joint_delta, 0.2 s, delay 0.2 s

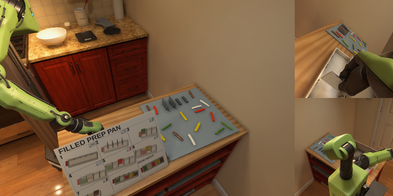R joints -47 65 76 9 62, 256 -570 83, 6 -9 -99, 100 -1 7, 0, tips 15 38 124, 24 52 126, 6 53 125, -10 43 57. Torso joints 892. Base. Camera 291 -1124 830, 29 66 -69, 91 -41 -1

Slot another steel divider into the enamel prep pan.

R514480497492471500t500508497i499494498m500496498r500500500
